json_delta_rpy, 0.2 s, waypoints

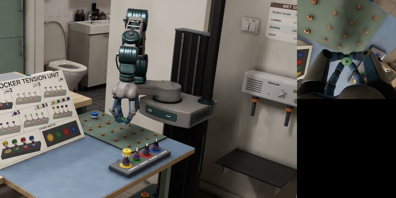R 501 84 122, -1 0 -100, 35 94 0, 27, tips 0 -22 157, 23 0 157, 0 24 158, -22 0 157. Base. Camera 1753 1059 722, -78 -54 -31, -59 80 9

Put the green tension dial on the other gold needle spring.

{"arm": {"position": {"x": 15.7, "y": 24.3, "z": -0.2}, "rotation": {"roll": 0.3, "pitch": -0.6, "yaw": 9.8}, "grip": 0.08, "thumb": {"thumb_x": 0.0, "thumb_y": 4.7, "thumb_z": -2.0}, "index": {"index_x": -7.1, "index_y": 0.0, "index_z": -2.5}, "middle": {"middle_x": 0.0, "middle_y": -8.7, "middle_z": -3.5}, "ring": {"ring_x": 7.4, "ring_y": 0.0, "ring_z": -3.3}}}
